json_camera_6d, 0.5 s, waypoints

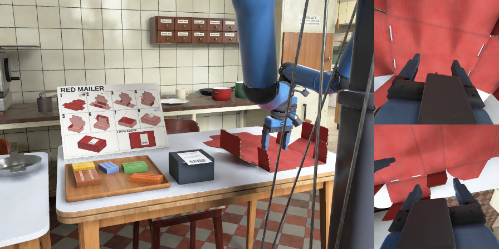R 410 -4 1430, -2 96 28, -36 -27 89, 82. L 339 89 1299, -5 94 34, 93 -8 35, 81. Base. Camera 1165, 0 -98 -22
{"right": {"position": [0.410, -0.004, 1.430], "rotation": [-0.932, 0.081, -0.354, -0.363, -0.265, 0.893], "gripper": 0.082}, "left": {"position": [0.339, 0.089, 1.299], "rotation": [-0.361, -0.333, 0.871, 0.931, -0.081, 0.355], "gripper": 0.081}, "base": [0.000, 0.000, 0.000]}

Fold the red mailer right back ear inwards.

{"right": {"position": [0.413, 0.041, 1.436], "rotation": [-0.932, 0.081, -0.353, -0.362, -0.266, 0.893], "gripper": 0.082}, "left": {"position": [0.338, 0.118, 1.308], "rotation": [-0.361, -0.333, 0.871, 0.931, -0.082, 0.355], "gripper": 0.081}, "base": [0.000, 0.000, 0.000]}
